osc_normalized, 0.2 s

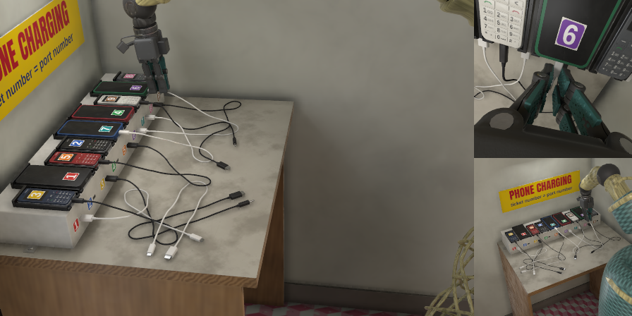R 835 -617 109, -10 2 -99, -32 -95 1, 11. Base. Camera 825 929 802, -11 -85 -52, -99 15 -4

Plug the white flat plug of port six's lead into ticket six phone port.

[0.000, 0.000, 0.000, 0.000, 0.000, 0.000, 0.47, 0.000, 0.000, 0.000]
